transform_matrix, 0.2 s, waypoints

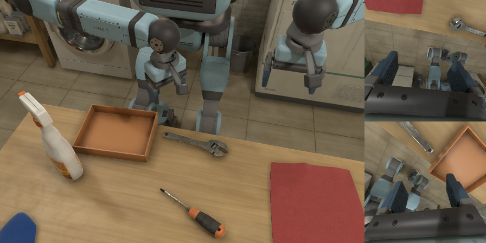R 567 79 176, 0 0 -100, 75 -66 0, 73. L 576 375 279, 0 0 -100, 0 -100 0, 94. Camera 1123 249 748, -62 -14 -77, -22 97 0
right matrix: 0.663 0.749 -0.002 0.567 0.749 -0.663 -0.002 0.079 -0.003 0.000 -1.000 0.176; gripper: 0.073
left matrix: 1.000 0.000 0.000 0.576 0.000 -1.000 0.000 0.375 0.000 0.000 -1.000 0.279; gripper: 0.094

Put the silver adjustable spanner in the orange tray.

right matrix: 0.398 0.917 0.000 0.587 0.917 -0.398 0.004 0.132 0.004 -0.002 -1.000 0.121; gripper: 0.064
